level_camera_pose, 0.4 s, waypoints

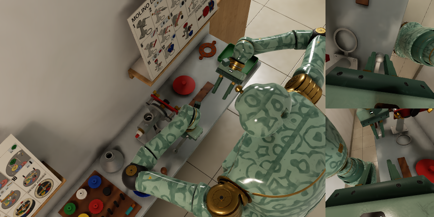R 144 1382 802, -48 61 -63, -79 0 61, 41. L 7 1449 655, -2 99 12, 77 9 -63, 24. Base. Camera 2315, -6 88 47, 100 7 0
R536845451452561437421500561041 L502862414498599512577509437024 B500500500

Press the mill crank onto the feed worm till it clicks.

R536845450452562438421500561041 L490839401527584546578508438000
